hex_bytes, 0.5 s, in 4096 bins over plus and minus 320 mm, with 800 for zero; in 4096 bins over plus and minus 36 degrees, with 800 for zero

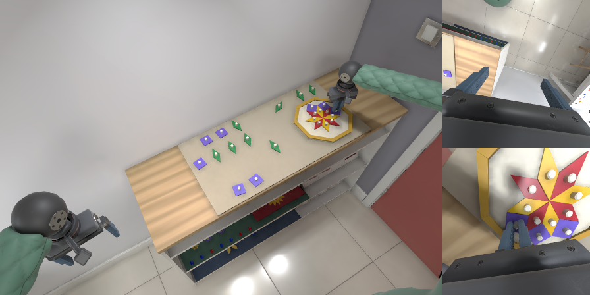R 455 950 858, 0 100 -1, -100 0 -10, 11. L -375 666 186, 0 100 0, -83 0 -55, 110. Base. Camera 990, -6 82 57, 100 8 0

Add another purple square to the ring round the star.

8037FA7CF7FC8087FDCAD800800800800800800000800800800
